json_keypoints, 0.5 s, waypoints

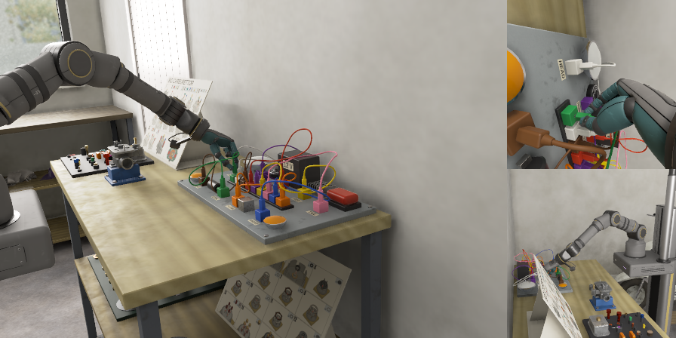R 655 156 60, 15 -55 -82, 98 20 4, 0, tips 12 32 104, 13 48 105, 6 38 53. Base. Camera 137 -942 378, 45 85 -26, 87 -48 -6
{"arm": {"points": [637.7, 222.1, 158.5, 645.4, 153.7, 59.8, 665.0, 157.7, 60.5], "thumb": [12.3, 31.8, 103.8], "index": [13.4, 48.0, 104.6], "middle": [5.9, 38.2, 52.7]}, "base": [0.0, 0.0, 0.000]}

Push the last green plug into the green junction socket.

{"arm": {"points": [635.6, 219.5, 141.2, 642.3, 150.5, 42.7, 661.9, 154.6, 43.3], "thumb": [17.2, 58.7, 90.2], "index": [19.3, 21.5, 89.9], "middle": [5.9, 38.2, 52.6]}, "base": [-0.1, 0.0, 0.000]}
